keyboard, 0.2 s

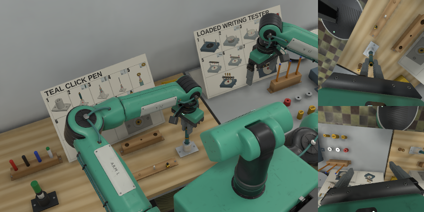R 323 965 1011, 0 100 0, -79 0 -61, 110. L 47 1083 860, -1 100 0, -72 -1 69, 14. Camera 2035, -4 74 67, 100 5 0

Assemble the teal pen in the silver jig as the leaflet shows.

L> s1 z10
